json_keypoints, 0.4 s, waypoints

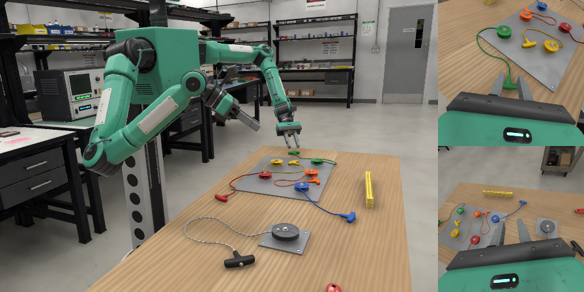R 596 -341 269, 73 32 -61, 40 -92 0, 27. L 568 235 46, 42 -65 -63, -84 -54 0, 30. Camera 917 -1211 477, -43 86 -28, 90 44 -5
{"right": {"points": [508.8, -378.4, 342.0, 586.4, -318.8, 268.6, 605.3, -362.2, 268.6]}, "left": {"points": [517.6, 313.6, 121.4, 546.7, 222.0, 45.5, 588.9, 248.8, 45.6]}}

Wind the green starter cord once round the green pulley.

{"right": {"points": [508.6, -378.4, 342.0, 586.2, -318.8, 268.7, 605.1, -362.2, 268.7]}, "left": {"points": [526.6, 299.8, 93.9, 556.0, 208.2, 18.0, 598.1, 235.1, 18.3]}}
